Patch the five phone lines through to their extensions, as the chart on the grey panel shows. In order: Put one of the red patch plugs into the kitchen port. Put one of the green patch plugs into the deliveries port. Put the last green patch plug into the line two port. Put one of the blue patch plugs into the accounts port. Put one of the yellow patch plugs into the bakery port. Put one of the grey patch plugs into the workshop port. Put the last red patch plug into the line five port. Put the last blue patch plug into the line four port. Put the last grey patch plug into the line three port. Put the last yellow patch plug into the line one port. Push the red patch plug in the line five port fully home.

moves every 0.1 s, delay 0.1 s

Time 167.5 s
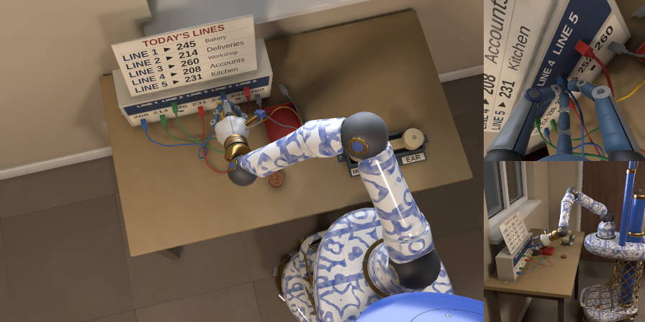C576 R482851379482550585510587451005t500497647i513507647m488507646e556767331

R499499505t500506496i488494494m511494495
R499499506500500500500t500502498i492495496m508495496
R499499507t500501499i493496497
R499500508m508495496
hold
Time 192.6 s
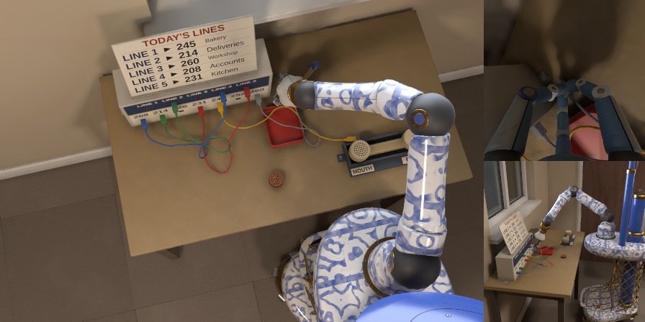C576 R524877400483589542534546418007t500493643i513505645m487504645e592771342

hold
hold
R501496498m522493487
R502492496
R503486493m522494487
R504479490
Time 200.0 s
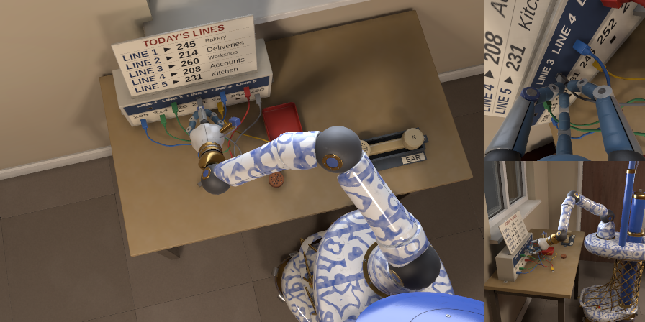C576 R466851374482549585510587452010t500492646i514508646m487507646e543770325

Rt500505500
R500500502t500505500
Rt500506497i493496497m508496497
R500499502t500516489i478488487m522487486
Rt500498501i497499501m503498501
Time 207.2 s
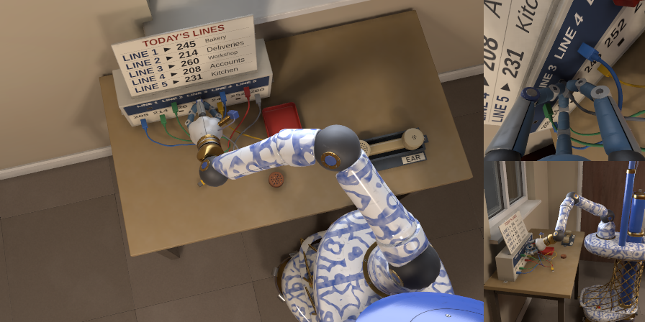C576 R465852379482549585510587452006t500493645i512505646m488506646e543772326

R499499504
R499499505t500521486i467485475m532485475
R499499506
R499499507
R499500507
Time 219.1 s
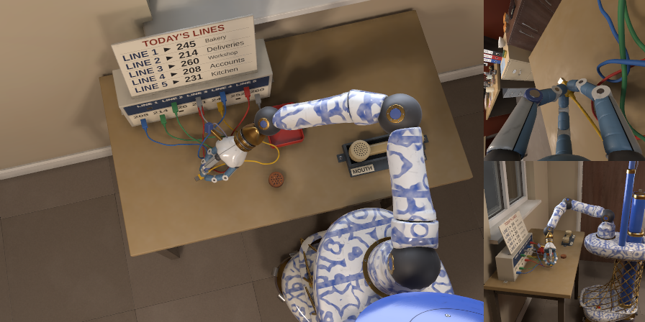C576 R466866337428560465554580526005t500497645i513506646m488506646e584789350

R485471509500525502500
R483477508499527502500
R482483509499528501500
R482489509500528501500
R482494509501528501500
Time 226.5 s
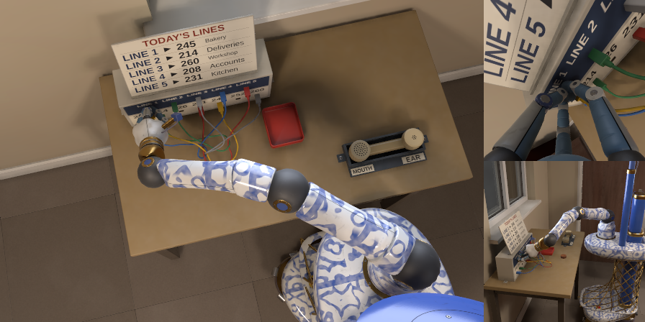C576 R431849375484556581512583445002t500512638i507499645m492502646e518791308

R502501499502500500500t500486508i498502500m504501499
R502500495502500501500t500478508i503505501m498504500
R502500491503499501500t500472508i509509501m493508500
R503500490503499501500t500475507i511510501m490510500
R503502490503500500500t500480505i506510500m493508500
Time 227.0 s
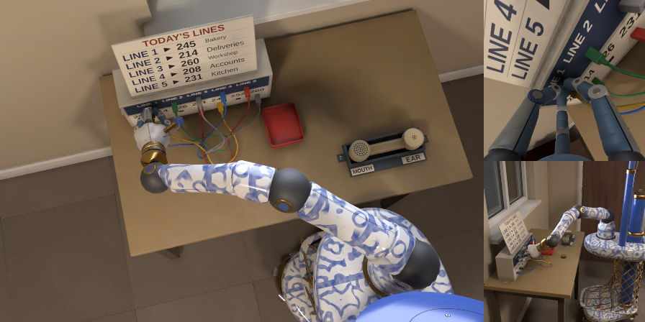C576 R432849372482552583511585449012t500489645i515505646m486506647e519787307

R502502492502500500500t500488502i504506500m495504500
R502503494502500501500t500494500
R502503497t500496500
R501505499
R500505500
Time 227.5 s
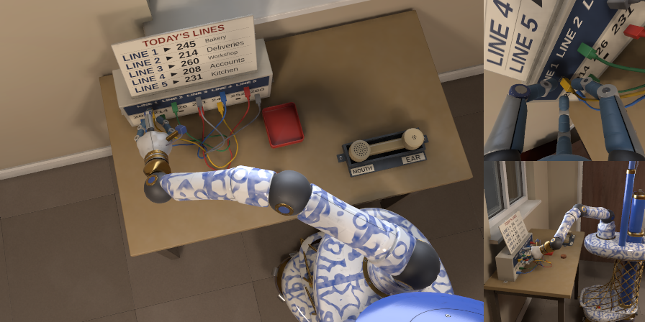C576 R433851369482549585510587452027t500479647i518511646m481510647e518787306

R500504500
R500503500
R500502501
hold
hold
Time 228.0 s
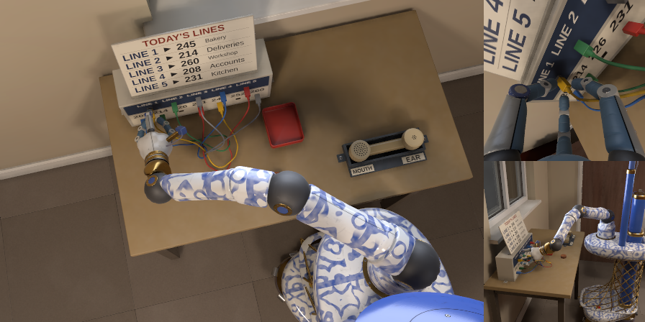C576 R433852369482549585510587452027t500479647i519511646m481510647e518788306

hold
R500500503
R499500505
R499500506
R500501505
R500501503
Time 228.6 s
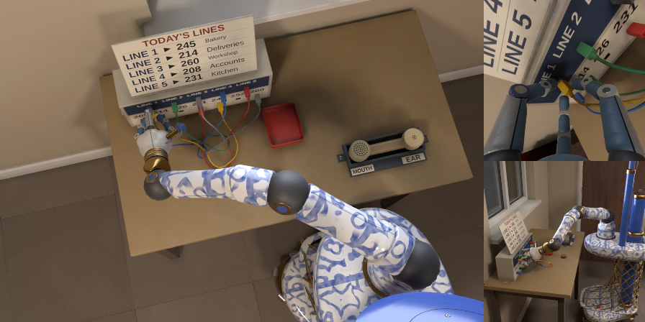C576 R432852371482549585510587452027t500479647i519511646m481510647e518789307

R500500501
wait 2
R500499500t500503500i498499500m503499500
R500499499t500505500i496498500m505498500
R500499499t500505500
Rt500505500i496497500m505497500
Rt500505500i500499500m505497500
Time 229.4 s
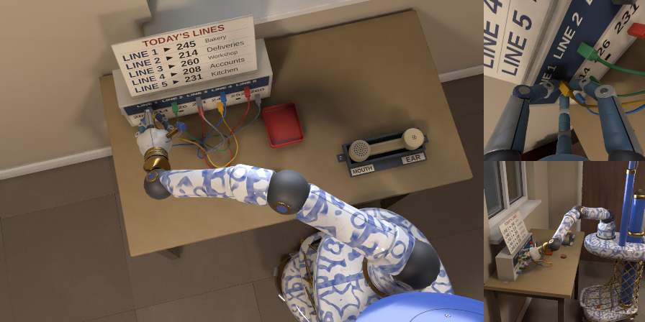C576 R432852371482549585510587452018t500484647i516509647m486508647e518789307

Rt500505500i500500499
Rt500505500i500501500m500500499
Rt500505500m500500499
Rt500505500i499500500
Rt500501499i498499499m502499499
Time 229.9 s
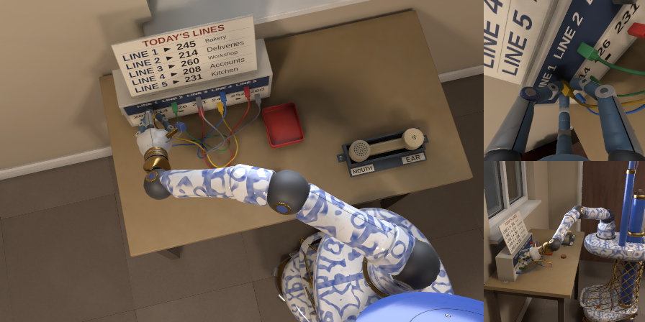C576 R432852371482549585510587452013t500491647i517509647m487508647e518789307

Rt500510494i485492492m514492492
R500500500t500518488i474485483m525485483
Rt500524483i468482476m531482475
Ri470484477m530484476
Rt500522485
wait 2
R500499500t500523484i468484475m532484473
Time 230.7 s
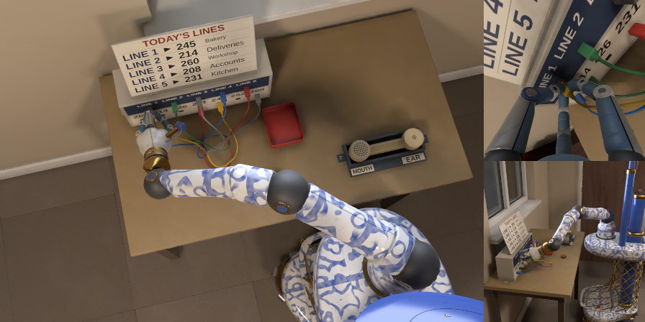C576 R432852372482549585510587452007t500493645i514507645m489505645e518789307

R499499502t500524483i467484474
R499499503m533484472
R499499504t500523484
R498499506
R498499507
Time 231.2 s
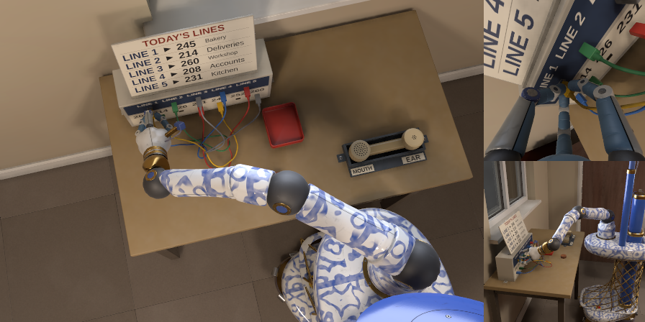C576 R432852372482550585510587452006t500495644i514507645m490506645e518790307

R499499507
R499499508
R499500509t500520485i466484473m533482471
R499500510
R499500510t500519486m532482472
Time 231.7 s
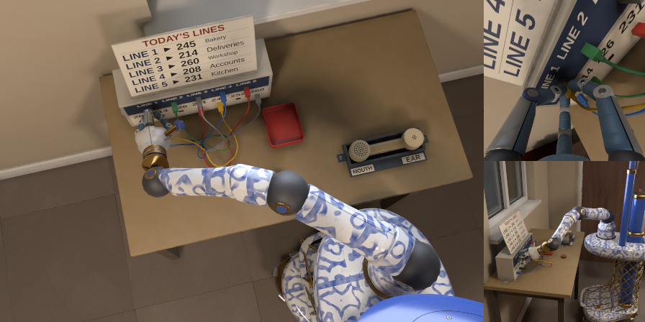C576 R431852373482550585510587451004t500497643i514507645m490507645e518791307

R499500510
Rt500517489
hold
Rt500519486i468483475m532481473
R500501509
hold
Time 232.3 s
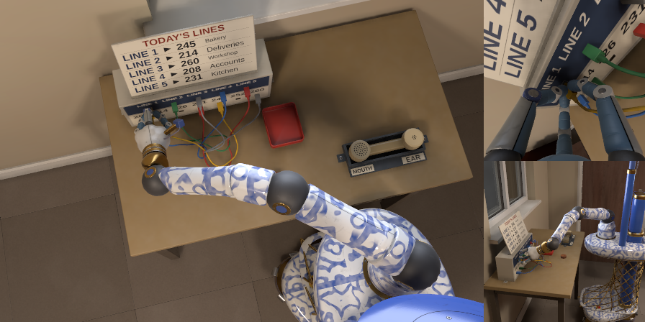C576 R431851373482550585510587451003t500499642i514506645m489505645e518791307

R500501509
R500501510
R500501511
R500501512
R500501512
hold
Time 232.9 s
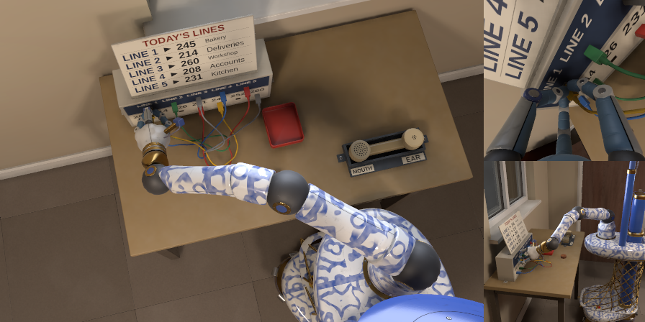C576 R431851374482550585510587451002t500501640i514505644m489505645e518791308

hold
R501501505t500508495i482491490m518490489
R501501500t500499500i499500500m501500500
R501501498i501501500m500501500
R502500497t500501499i499500500m501500500
R502500494t500501499i500500499m501500499
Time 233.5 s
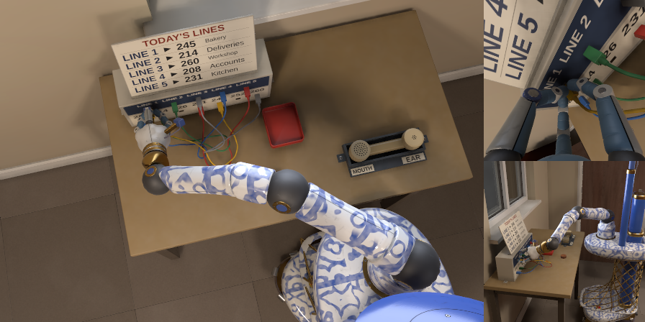C576 R432851374482549585510587452005t500499641i515506645m487505646e518790307

R503501491t500500499i500501499m501501499
R503501489t500491501i505504500m497504499
R503501489t500484503i506506501m496506500
R502500492t500481505i506506502m495506501
R502500495t500489504i502503501m498502501
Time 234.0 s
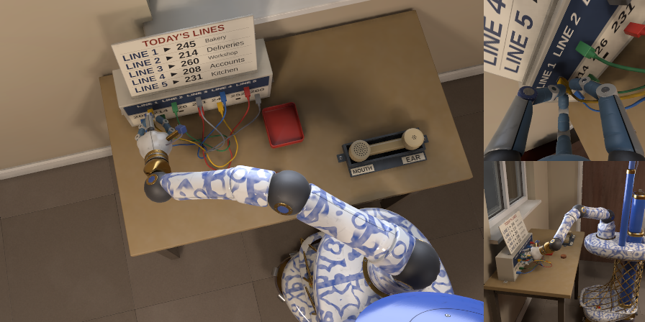C576 R433852368482549585510587452019t500488643i519510645m484509645e518787306

R501500498i499500501
Ri496499501
Ri497498500
hold
Rt500502500i497498499m502499500
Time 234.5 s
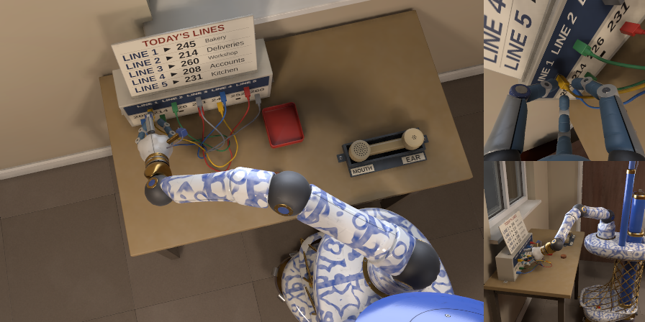C576 R433852367482549585510587452024t500480646i518510647m483510646e518787306

R500501499t500504500i495498500m504498500
R500503499t500504500
Rt500504500i496498500m504498500
Rt500504500i496497500m504498500
Rt500504500i496497500m504498500
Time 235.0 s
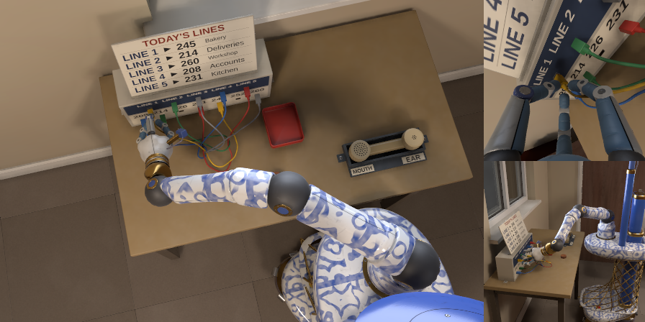C576 R433853367482549585510587452014t500485646i513507647m487507646e518787305

R500500500t500504500i496497500m504498500
Rt500504500i495497500m504498500
Rt500504500i499500499m504498500
R500500501t500499500m504497500
Rt500504498i492495496m506496497
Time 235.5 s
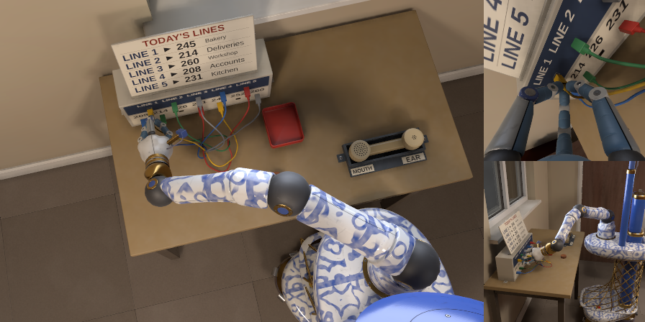C576 R433853367482549585510587452006t500490647i511506647m491505647e518787305

Rt500513493i480488488m517490488
Rt500519489i474485482m523487482
Rt500518489i474485481m524487481
Rt500520487i472485478m526486478
Rt500522486i470483475m529485475
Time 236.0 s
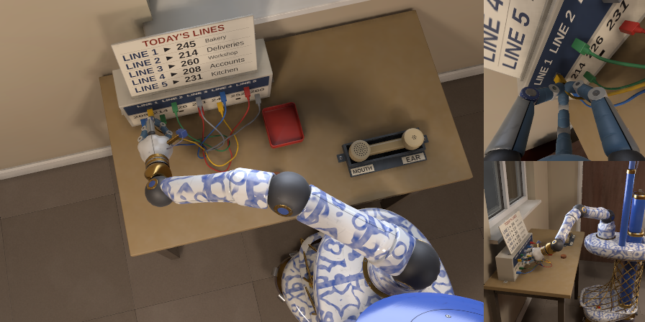C576 R433852367482549585510587452000t500493645i508504646m492503646e518787305

R500501502t500523484i469483473m530484473
R499500504t500522485
R499499506i470486475m529485475
R499497508
R498497510500500500500
R498499511
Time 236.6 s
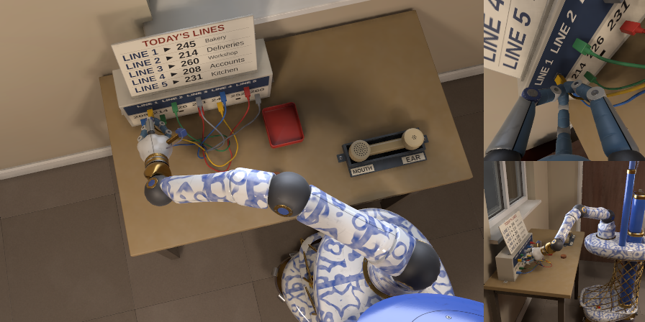C576 R433852367482550585510587451000t500496643i507502645m493503645e518787306

R499500512t500498501i493498497m506498497
R499500513
R498500513m506497497
R499501510
hold
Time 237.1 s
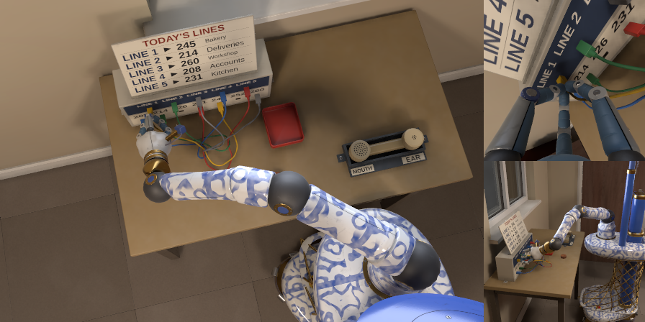C576 R432851369482550585511587451001t500494644i509504646m492505646e518788306

hold
hold
R500501501500500500500
hold
hold
hold
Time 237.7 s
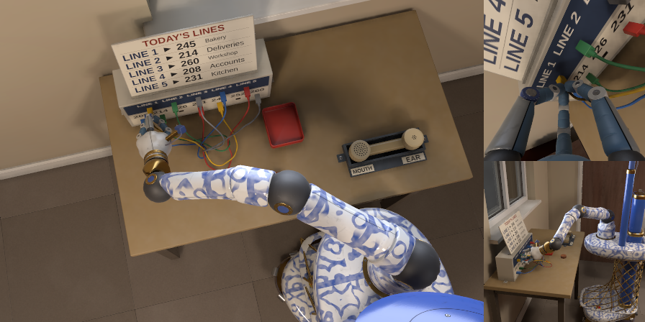C576 R432852369482550584511586451001t500494644i509503646m492504646e518788306

hold
R500500500500500500500
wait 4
Rt500499500i494499497m505499497
R499500501t500493501i501503499m498502499
Rt500487502i508507500m492506500
Rt500487502i509508501m490507501
Ri510508501
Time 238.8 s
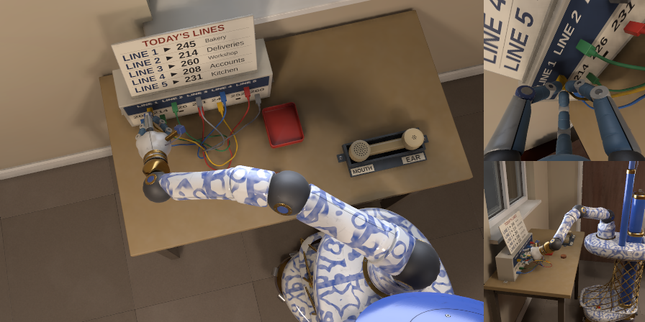C576 R432852369482550584511586451016t500482646i514507646m487507646e518788306

Ri505504501
Ri502501500
Rm499501500
R501499500
R501499499
R501499496
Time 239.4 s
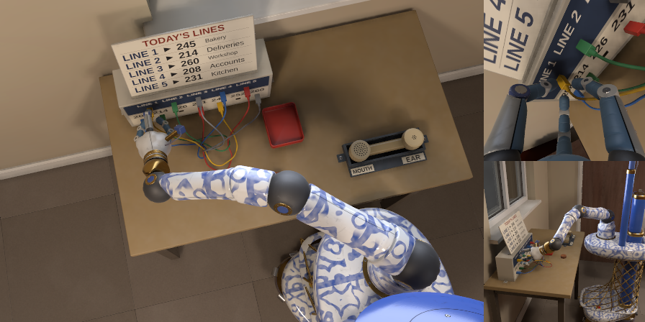C576 R432852369482550584511586451027t500479647i519511647m482511647e518788306

R501498494
R501498495
hold
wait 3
R501500500
R501500501
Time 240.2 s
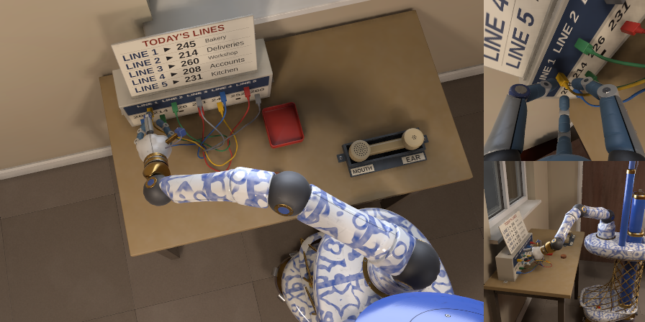C576 R433851367482550584511586451027t500479647i519511647m482511647e518786305

hold
hold
R501499500t500501500
R503497497t500502499i497498499m503498499
R506494494t500506498i493496497m507496497
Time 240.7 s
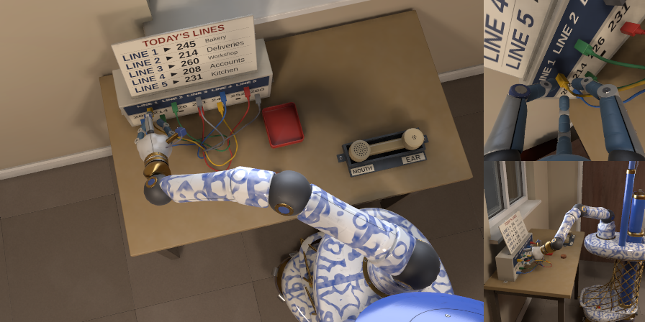C576 R433851367482550584511586451026t500480646i519511647m482510647e519785306

R511490492t500501499i498499499m502499499
R518488490t500499501i501500501m499501501
R527486490
R536485493500500500500i502501501
R545487498
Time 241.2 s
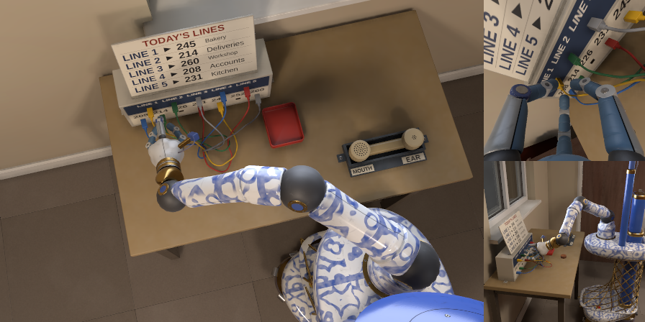C576 R445844362481550585511587451023t500480647i517510647m483510647e527770306

R550490501
R553494506
R555497510
R555500513
R553503516
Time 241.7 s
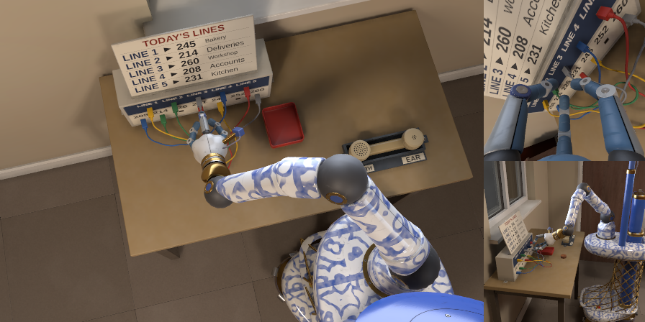C576 R475841365481550585511587451024t500480647i518510646m483510647e544752306

R549507519
R544510522
R535513523
R526514522
R517514519
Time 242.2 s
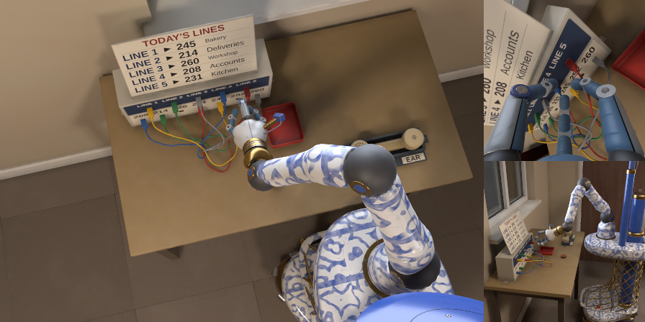C576 R497847377481550585511587451024t500480647i518510646m483510647e554749310

R509512516
R504509512
R501505508
hold
hold
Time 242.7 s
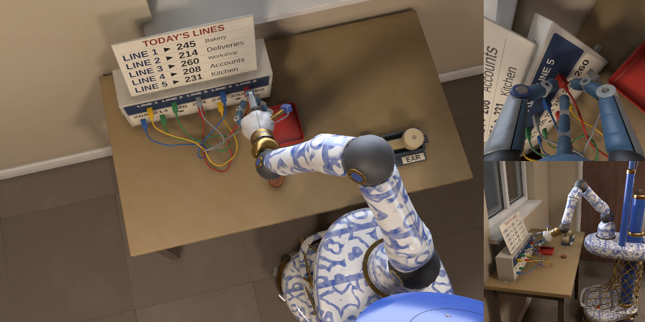C576 R499851382482550585511587451024t500480647i518510646m483510647e554752315

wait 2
R499500500t500503500i498499500m502498500
R499501500t500505500i496498500m504497500
Rt500505500
Rt500505500i496498500m505497500
Rt500505500i496498500m505497500
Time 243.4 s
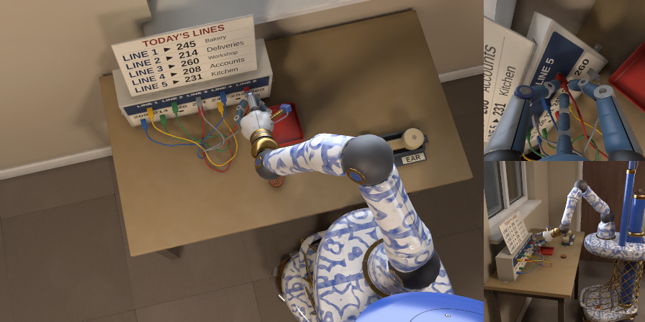C576 R499852382482550585511587451015t500485647i514508646m487507647e553752315

Rt500505500i496498500m505498500
Rt500505500i496498500m505497500
R500500501t500506500i496498500m505497500
Rt500505500i496497500m505497500
Rt500506500i499500500m501499499
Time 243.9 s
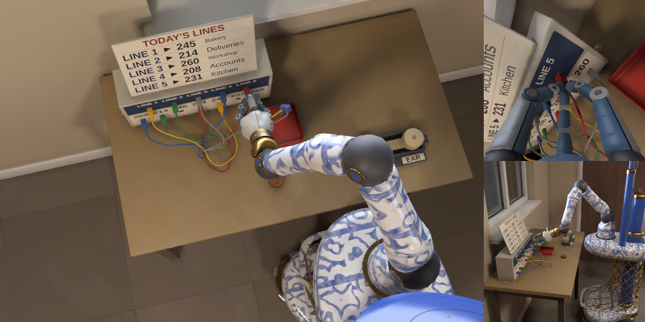C576 R499852382482550585511586451003t500493647i510506647m492505648e553752315

Rt500506500
Rt500503499i497499499m504498498
Rt500506496i490494495m512493494
R500500501
Rt500506496
hold
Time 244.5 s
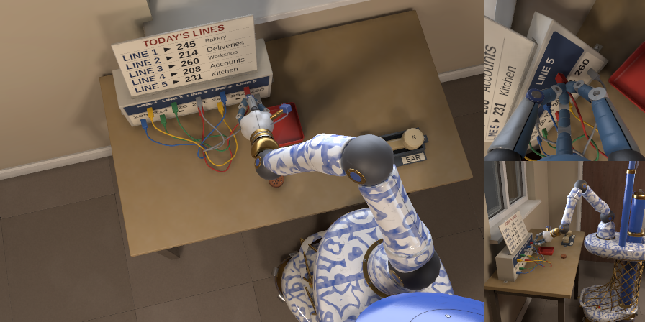C576 R499852382482550585511587451000t500496647i509505647m493504648e553752315

R501499502
R501499503
hold
R500499504
R500499506
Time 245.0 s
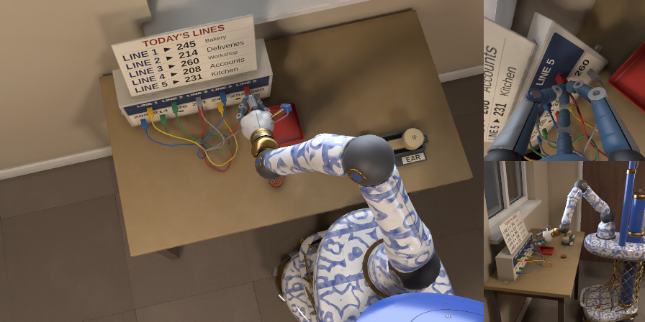C576 R499851383481550584511586451000t500497646i508505647m492505648e554752315

R500499507
R500500508m512493494
R500500507t500506497i491494495
R500500508t500505497i492495495m511493494
hold
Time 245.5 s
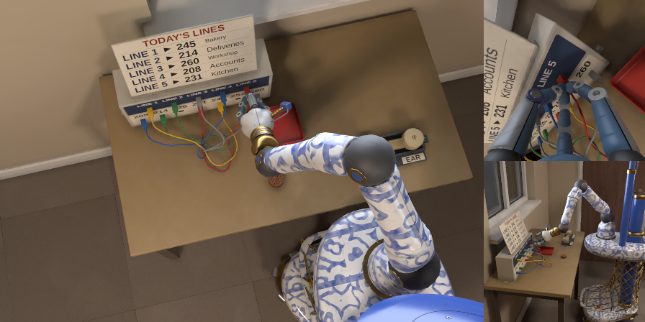C576 R499851384481551584511586451000t500497646i509505647m492505648e554752315

R500500507
Rt500505498
Ri491494496
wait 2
R500501504
R500500501t500499499i496497497m506495496
R500500500t500489500i504502499m497501498
R500500499t500483500i509505499m490505498
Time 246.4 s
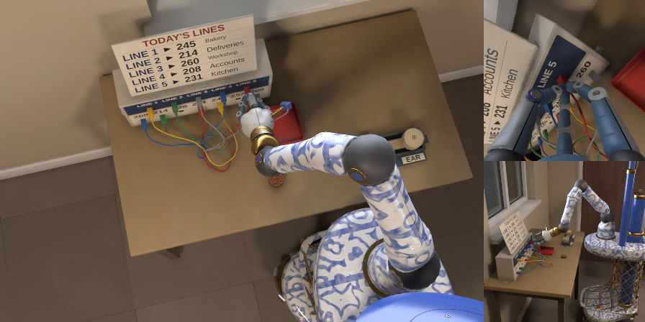C576 R499851384482550584511586451002t500494646i509505647m491505648e554752315

R501499497t500484501i509506500m490506499
R502498494m491505500
hold
Rt500499500m498501500
R500500500i501500500
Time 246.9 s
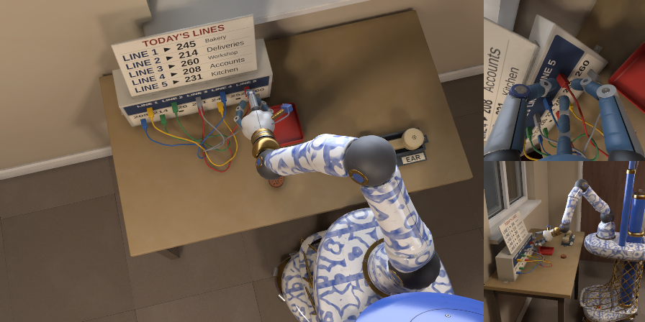C576 R499850382482550585511587451027t500478647i518511647m481511646e554751314

hold
R500499499
R501498496
R502495493500499500500
R503490488500498500500
R505485483499497500500t500497500i502501500m498501500
R506478477498495499500
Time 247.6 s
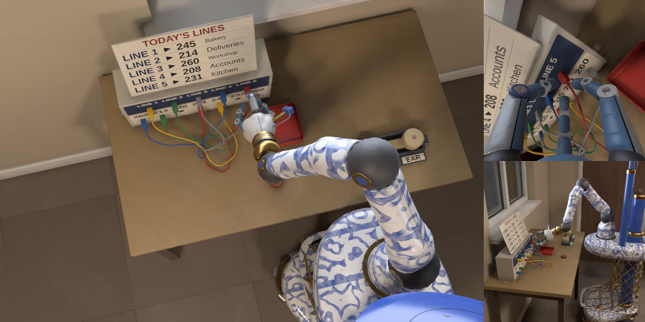C576 R500847378480550584512586451027t500478647i519511647m481511646e557747310

R507472473498493499500
R508468471497491499500t500497500i504502500m497502500
R508466470496489499500i503502500
R507468473497489499500t500495500i505503500m495503500
R506472477498491498500t500498500i502501500m498501500
